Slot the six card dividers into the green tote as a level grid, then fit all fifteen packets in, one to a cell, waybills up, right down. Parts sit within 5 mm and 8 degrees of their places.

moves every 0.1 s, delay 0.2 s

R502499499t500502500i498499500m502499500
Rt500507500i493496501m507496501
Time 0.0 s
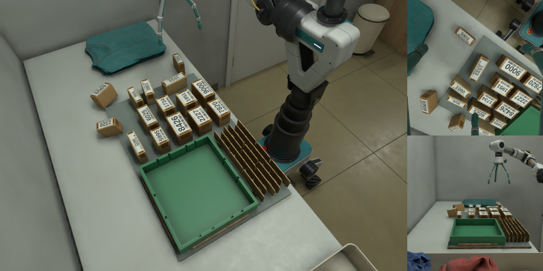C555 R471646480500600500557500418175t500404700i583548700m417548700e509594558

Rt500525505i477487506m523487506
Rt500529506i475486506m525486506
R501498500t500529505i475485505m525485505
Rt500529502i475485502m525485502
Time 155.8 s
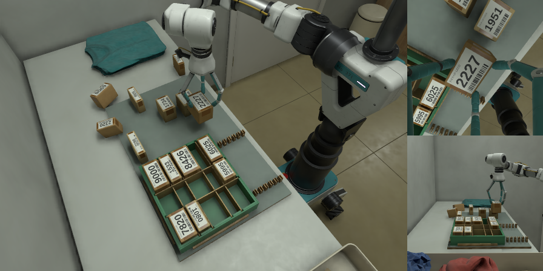C555 R498674416500600500585500552070t500455700i533521699m466520700e509621501

R503491492
R504485482501500501500
R507481464
R509483446502500501500
R511488431502500501500e470482433
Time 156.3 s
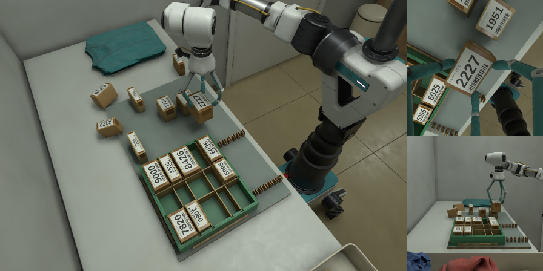C555 R499672413500600500585500552070t500455700i533521699m466520700e506619496

R512493421502500501500e472480425
R513497417502500502500
R514498416502500502500
R514499416502500502500
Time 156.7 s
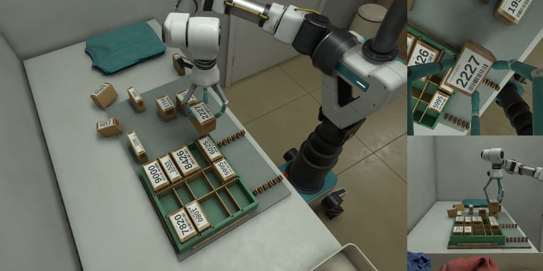C555 R501669395500600503585499552070t500455700i533521699m466520700e499614479

R514499416
R514499416501500502500
R514499416501500502500
R513499417502500502500
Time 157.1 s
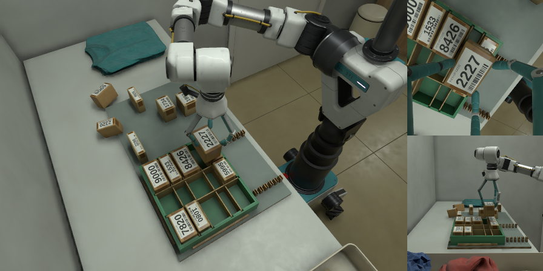C555 R505668368498600506585499552070t500455700i533521699m466520700e494609451

R513499420
R511500431501500502500
R510503445
R507512465
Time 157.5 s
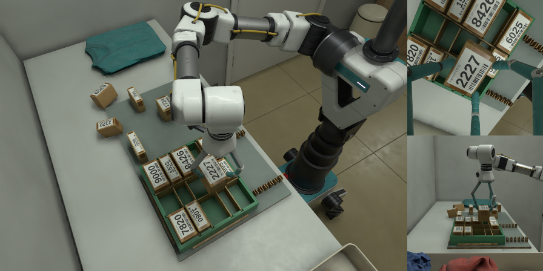C555 R509669342497600508585498552070t500455700i533521699m466520700e498607423

R504523481
R502527493e499512494
R501525498
R501515499500500500500
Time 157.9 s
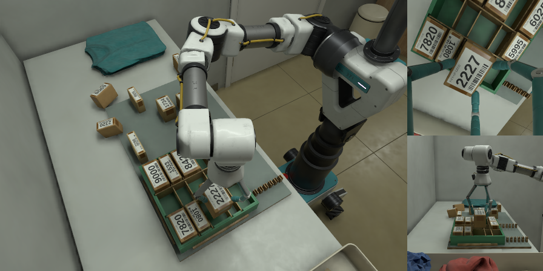C555 R512672327496599509585499552070t500455700i533521699m466520700e503608409

R502508500
hold
hold
hold
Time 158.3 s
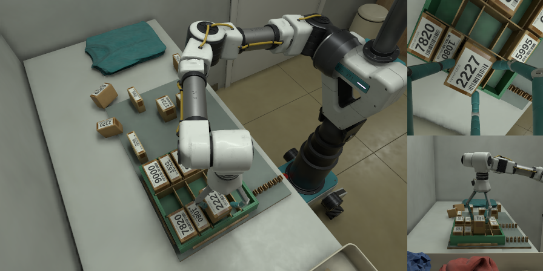C555 R511679327496599509585499552070t500455700i533521699m466520700e502611409

hold
R501504500
R501509500
R502510499
R502507497
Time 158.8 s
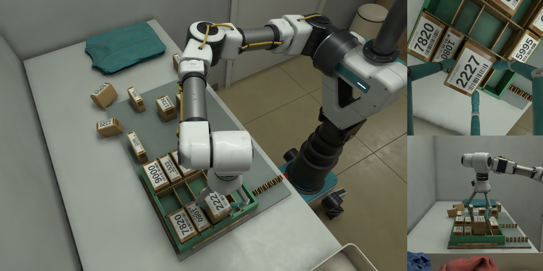C555 R512680327496600509585499552070t500455700i533521699m466520700e502612409

R502505497
R502507499
R500511503497500499500
R498514506493500497500
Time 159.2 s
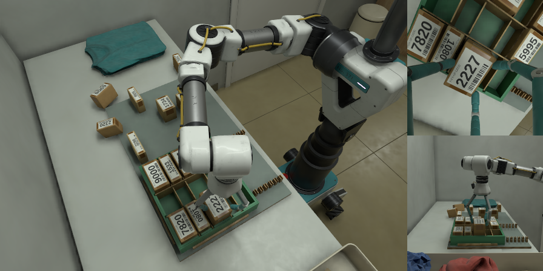C555 R512682326496600509585499552070t500455700i533521699m466520700e502613408

R497515507492500496500
R498515506493500496500
R499513503
R501510501
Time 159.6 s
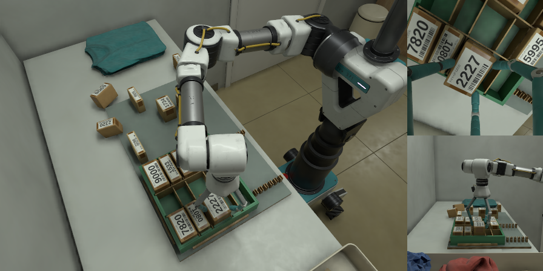C555 R511687327498600504585499552070t500454700i533521699m466520700e499616413

R501506500
R502502500
hold
hold
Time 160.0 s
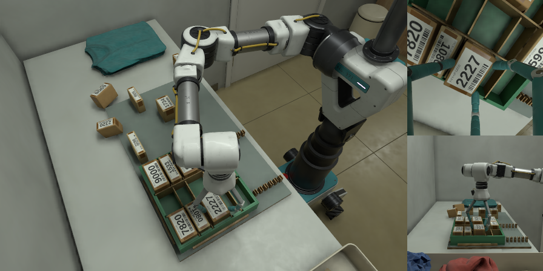C555 R511691328501600501585499552070t500454700i533521699m466520700e498620416

Rt500503500i500498500m501499500
Rt500501500i500499500
R501496500t500499500i501500500m499500500
R501493500
R501485499t500499500i501500500m498500500
R502479499t500499500i502501500m498500500
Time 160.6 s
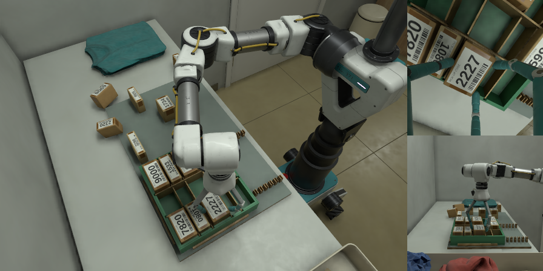C555 R511691328501600501585499552074t500452700i534522700m465522700e498620416

R502481499t500496500i507503500m493503500
R502488500t500490500i513506500m488506500
Rt500491500i512506500m489506500
Rt500496500
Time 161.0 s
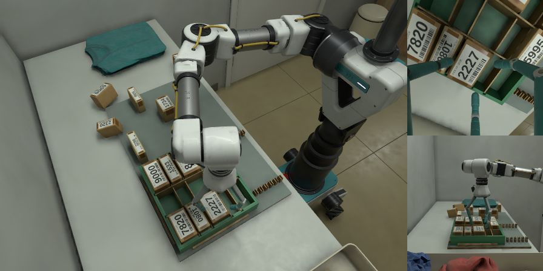C555 R511686328501600500585499552082t500449700i539524700m460523700e498617416

Rt500501500i503501500
hold
R498497503t500504500i495497500m505497500
R492494507t500509500i490494500m510494500
R480492517t500511500i490494500
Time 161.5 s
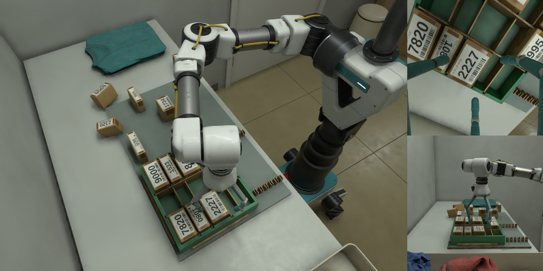C555 R511685328501600501585499552100t500443700i549528700m452528700e498617416

R466492529t500512500i490494500m510494500
R452494541t500512500i490494500m511494500
R442496550t500506500i497498500m503498500
R437498554t500511498i486492497m514492497
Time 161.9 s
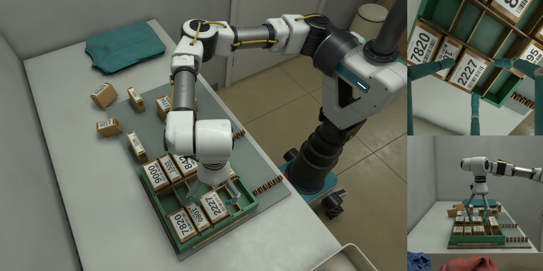C555 R505684332501600501585499552076t500455700i538522700m462522700e497616421

R435499556500499501500t500502500i498499500m502498500
R434499556t500508499i491494498m509494498
R434498556t500500501i503502501m496502501e498503543
R434498556e500501538
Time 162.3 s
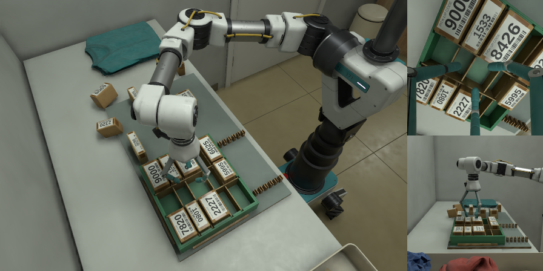C555 R486683348501600500585499552049t500466699i526515698m474515698e493617437

R434498557m496503501e501501534
R436500555t500499500e502502529
R439503553
R448507544500499501500
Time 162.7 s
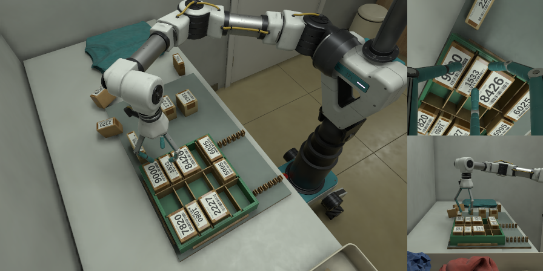C555 R464683366501600500585499553054t500467700i528517699m471516699e493618450

R461510534
R476510521
R488507511
hold
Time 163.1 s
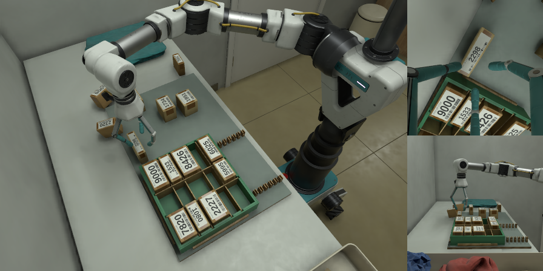C555 R445685381501600500585500553054t500466700i529517699m471517699e493619457

hold
hold
hold
R502507500
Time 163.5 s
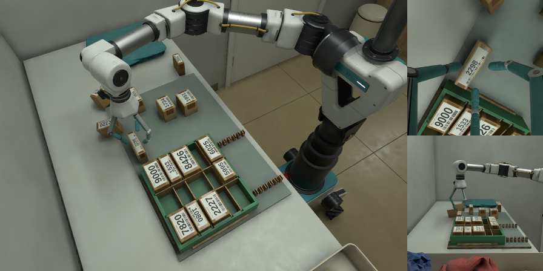C555 R442687384500600500584500554054t500466700i529517699m471517699e493620458

R501515500500501500500
R501520500
R501517500
R502511500
hold
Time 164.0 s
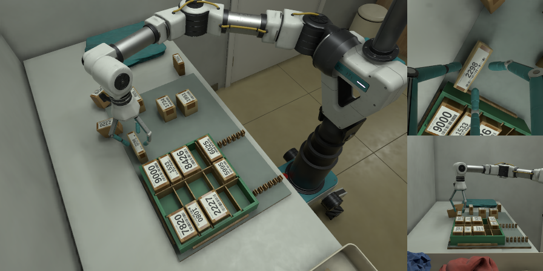C555 R442691384500600500585500553054t500466700i529517699m471517699e493622458

hold
hold
hold
Rt500514500i492495500m508495500
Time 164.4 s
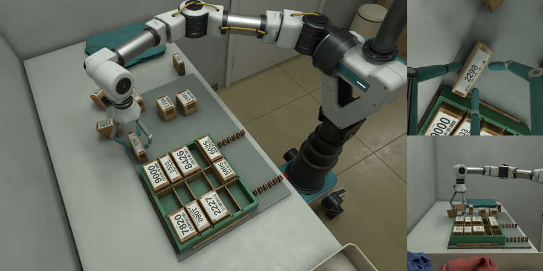C555 R442694384500600500585500553054t500466700i529517699m471517699e493623458

hold
hold
Rt500510499i495496500m505496500
Rt500514498i493494500m508494499
Rt500517497i491491499m510492499
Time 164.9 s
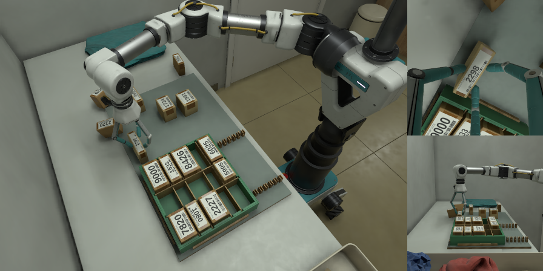C555 R442694384500600500585500553041t500475700i524515700m476515700e493623458

Rt500520495i490488497m512489497
Rt500521493i489485495m513486495
Ri489483494m512484494
hold
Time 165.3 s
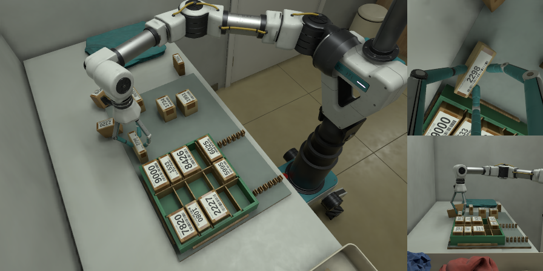C555 R442694384500600500585500553038t500478701i522515701m478515701e493623458

hold
hold
R501489500
R501478500
R501461499
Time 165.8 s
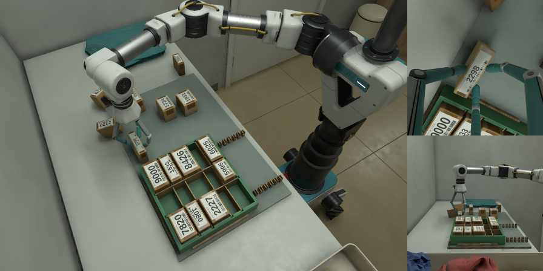C555 R442694384500600500585500553037t500477701i522514700m478514700e493623458

R502450499
R502450499
R502457499
R502472500
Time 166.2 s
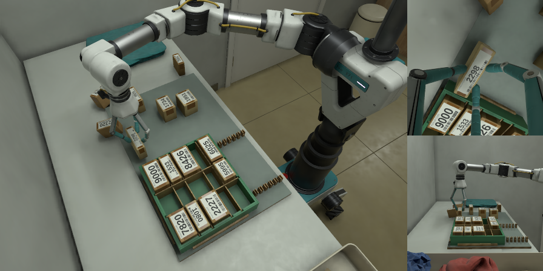C555 R442685384500600500585500553037t500477701i522514700m479514700e493620457

hold
hold
hold
hold
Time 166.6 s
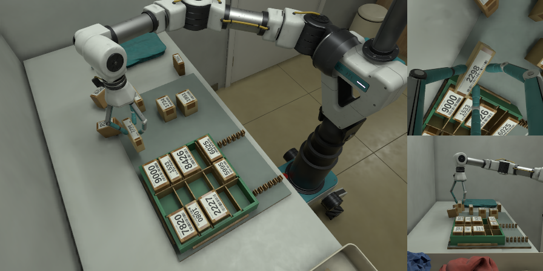C555 R442674384500600500585500553037t500477701i522514700m479514700e494615456

R510492498
R520487496
R540484492499501499500
R559486489498501498500
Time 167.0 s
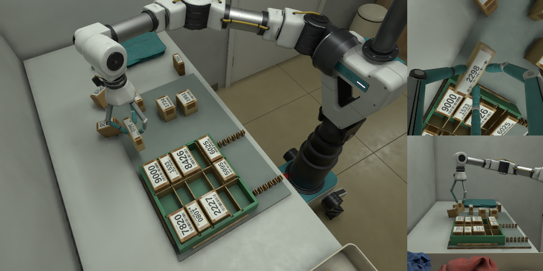C555 R443673384500600500585500553037t500477701i522514700m479514700e494615456

R576491485497501497500
R586494484497501496500e503502520
R591497483497502496500e503500516
R589498483498502496500
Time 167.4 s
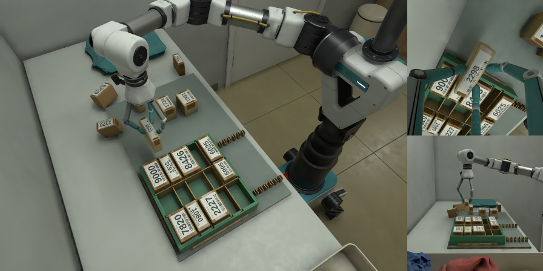C555 R461670380501600498585500552037t500477701i522514700m479514700e495614462

R578500485498502496500
R563502489498501496500
R541511493
R523520496
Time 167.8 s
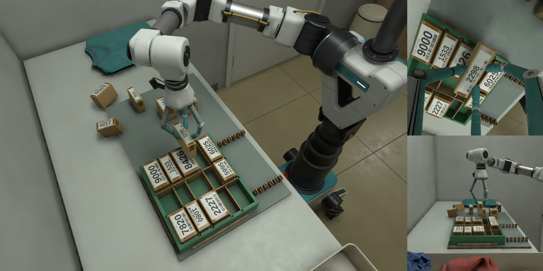C555 R488669376504600495586499550037t500477701i522514700m479514700e495613465

R510525498
R504524499
R503516499
R502507500
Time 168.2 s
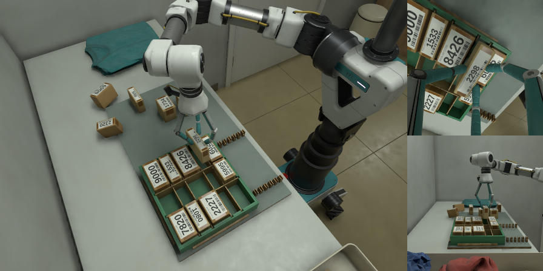C555 R496676374506600494586497550037t500477701i522514700m479514700e495616466

hold
hold
hold
R502500499
R502502498499500501500
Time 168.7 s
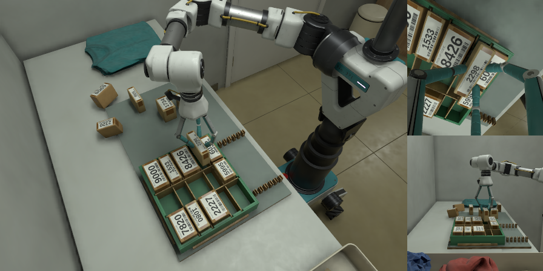C555 R496679374507600494586497550037t500477701i522514700m479514700e495618467

R502506498
R501508499
R501507501
R500505502
R500505502
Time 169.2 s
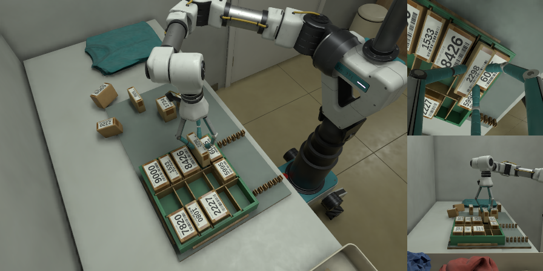C555 R496681374506600493586498550037t500477701i522514700m479514700e495619467

R501508500501500500500
R503512497503501502500
R504515494506501503500
R505517493507500504500
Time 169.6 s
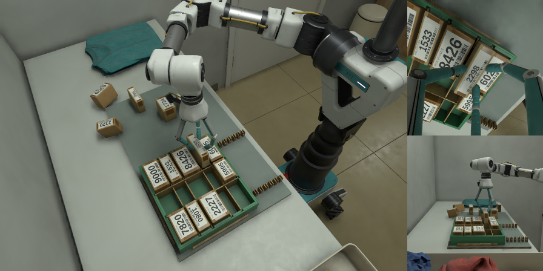C555 R495683375506600493586498550037t500477701i522514700m479514700e495620467

R505518494506500504500
R503513496
R502507499
hold
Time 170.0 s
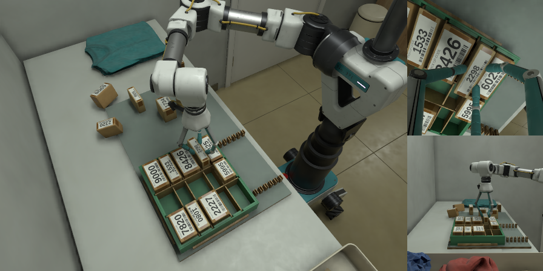C555 R496689373503600500587498550037t500477701i522514700m479514700e494621462

hold
hold
Rt500502499i499499499m500498499
R502498499t500501500i500499500m500499500
R502496499t500499500i501500500m499500500
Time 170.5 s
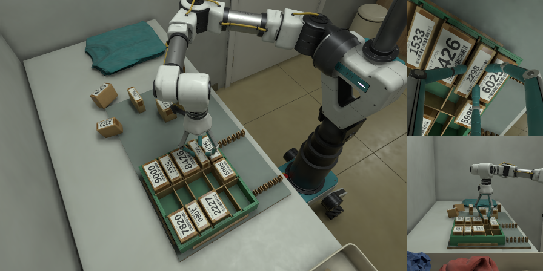C555 R496691373501600501587498550039t500476701i523515700m478515700e493621461

R501493501
R500483508t500499500i501500500m499500500e503491511
R498474519t500499500i502501500m498501500
R494474539t500494499i505502500m495502500
R491481559500501500500t500490499i508504500m492503500
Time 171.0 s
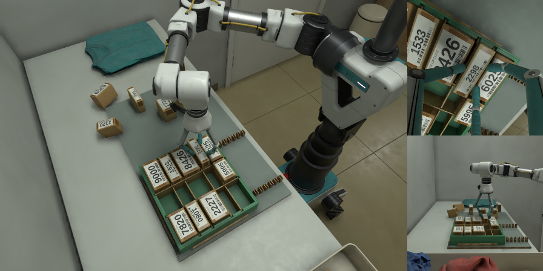C555 R496687375501600501587499550043t500474701i524515700m476516700e494619463

R487490577t500492499i505502499m495501499
R485495587500502500500t500497499i501500499m498500499
R484497592
R484498593t500501500
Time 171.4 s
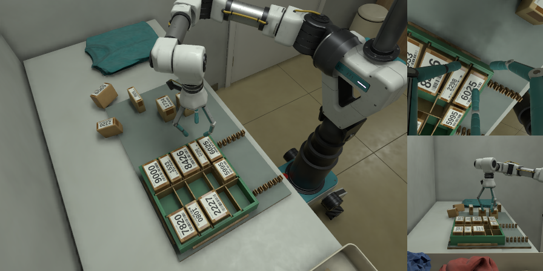C555 R492682393501600500587499549058t500465700i531518700m470518700e498619477

R485499594501501500500
R485499594501502500500
R485499594
R484499594501502501500
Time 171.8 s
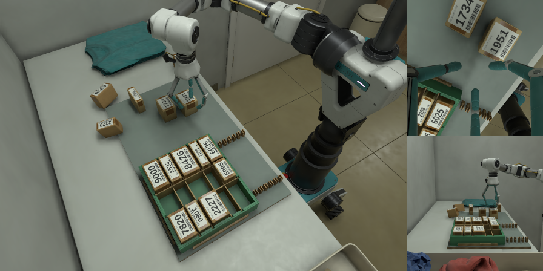C555 R485682426501600500588499547056t500466700i530517699m470517699e515625509

R484499594
R484498593
R484498594501501501500e550513534
R484499593501502501500
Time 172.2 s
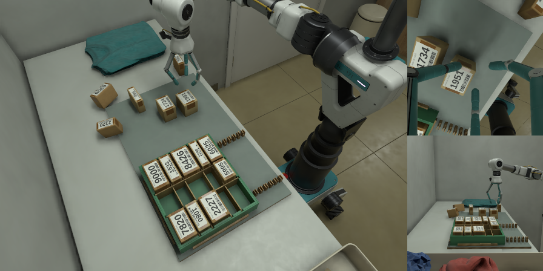C555 R479682457500600500589500546056t500466700i530517699m470517699e533629525

R485505589
R487511582501502500500
R491516565
R493518547e516509508
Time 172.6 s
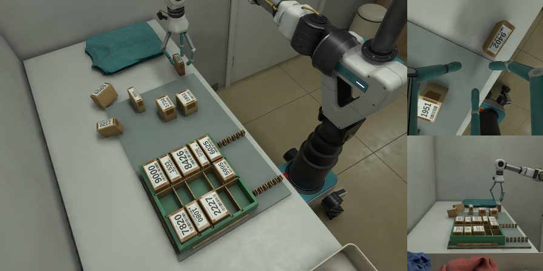C555 R474683482500600499590500544056t500466700i530517699m470517699e543631532

R496513526
hold
R501502503
hold
